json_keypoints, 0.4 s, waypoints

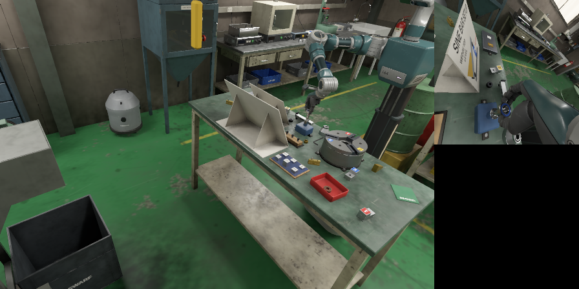R 463 -146 966, 0 1 -100, -48 -88 0, 26, tips 14 26 124, 24 65 125, 7 68 126, -10 43 56, -22 41 51. Base. Camera 1561 758 1618, -41 -71 -58, -89 46 6
{"arm": {"points": [463.5, -146.5, 1085.8, 474.3, -125.5, 965.9, 452.0, -165.8, 965.7], "thumb": [13.8, 25.8, 123.9], "index": [24.2, 65.5, 125.1], "middle": [6.7, 68.2, 125.7], "ring": [-10.2, 43.0, 55.7], "little": [-21.9, 41.5, 51.1]}, "base": [0.0, 0.0, 0.000]}

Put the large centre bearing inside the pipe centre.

{"arm": {"points": [463.5, -145.9, 1081.3, 473.9, -133.9, 961.3, 452.2, -156.4, 961.3], "thumb": [17.4, 50.9, 116.0], "index": [22.4, 55.1, 122.4], "middle": [5.9, 54.5, 120.9], "ring": [-10.7, 42.5, 55.8], "little": [-21.2, 40.7, 51.5]}, "base": [-0.1, 0.2, 0.000]}
